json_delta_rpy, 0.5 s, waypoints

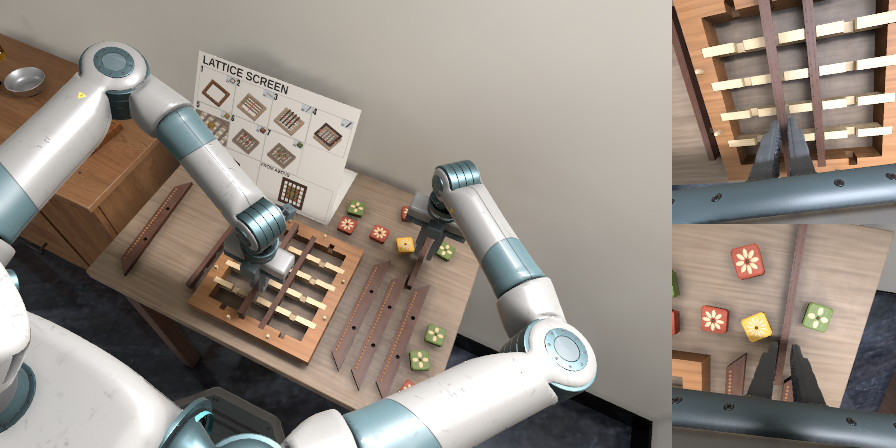R 658 -326 58, 0 0 -100, -1 -100 0, 19. L 423 -23 52, 0 11 -99, -1 -99 -11, 11. Base. Camera 98 -303 940, 51 18 -84, 41 -91 5

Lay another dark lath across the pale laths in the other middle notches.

{"right": {"position": {"x": 0.2, "y": -0.6, "z": -14.8}, "rotation": {"roll": 0.1, "pitch": 0.1, "yaw": -0.5}}, "left": {"position": {"x": -3.1, "y": -0.5, "z": -6.2}, "rotation": {"roll": 0.4, "pitch": -0.5, "yaw": 0.0}, "grip": 0.00}}
